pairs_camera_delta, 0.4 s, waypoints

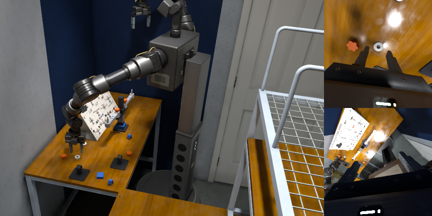R -137 -531 1947, -7 86 50, 76 -27 59, 110. L -508 255 1797, -8 86 50, 100 5 7, 48. Base. Camera 2013, 7 -86 -50

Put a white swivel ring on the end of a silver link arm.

R: position x=+0 y=+0 z=+0 | L: position x=-2 y=+31 z=+18 rotation rx=+0.4 ry=-0.2 rz=-0.2 | base forward=+0 left=+0 turn_left=+0.0
